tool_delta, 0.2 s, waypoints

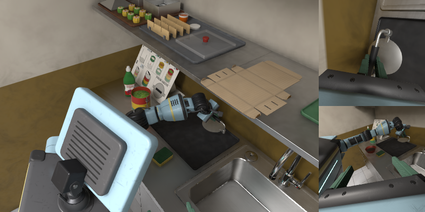R 34 718 359, -19 32 93, 98 -3 21, 110. L 303 908 975, 52 78 34, -64 62 -46, 17. Base. Camera 1037, 0 65 76, 100 0 0

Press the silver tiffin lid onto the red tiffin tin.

R500500500 L475502472500499499483 B500500500
